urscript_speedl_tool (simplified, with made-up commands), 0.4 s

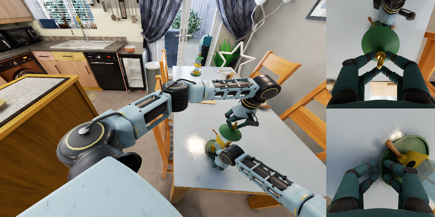R 318 667 258, 11 96 27, 37 -29 88, 12, tips 19 -14 131, 19 14 131, -19 15 131, -19 -14 131. L 348 425 343, 1 100 8, -99 0 12, 15, tips 19 16 130, 19 -16 131, -19 -5 127, -19 6 127. Base. Head 49 43. Camera 688, 0 69 73, 100 0 0

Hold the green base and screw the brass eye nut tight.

right: speedl(in_tool([0.000, 0.000, 0.000, 0.00, 0.00, 0.00]), a=5)
right: rq_move(226)
right: set_thumb([0.000, 0.000, 0.000])
right: set_index([0.000, 0.000, 0.000])
right: set_middle([0.000, 0.000, 0.000])
right: set_ring([0.000, 0.000, 0.000])
left: speedl(in_tool([0.014, -0.034, -0.001, 0.18, 0.00, 2.12]), a=5)
left: rq_move(253)
left: set_thumb([0.000, 0.000, 0.000])
left: set_index([0.000, 0.000, 0.000])
left: set_middle([0.000, 0.000, 0.000])
left: set_ring([0.000, 0.000, 0.000])
set_base([0.000, 0.000, 0.000])
set_head([0.00, 0.00])
